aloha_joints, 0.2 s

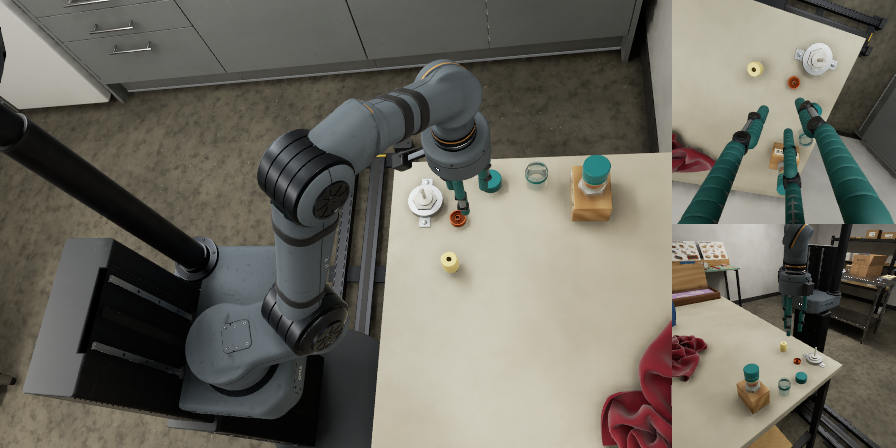R joints -17 -31 18 103 -19 70 -27, 437 300 169, 0 0 -100, -83 55 0, 49. Torso joints 754. Base. Camera 522 -160 1116, -30 37 -88, 95 10 -28
[-0.303, -0.537, 0.316, 1.794, -0.336, 1.214, -0.479, 0.38, 0.754, 0.000, 0.000, 0.000]

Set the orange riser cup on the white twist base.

[-0.304, -0.587, 0.343, 1.862, -0.300, 1.097, -0.539, 0.38, 0.754, 0.000, 0.000, 0.000]
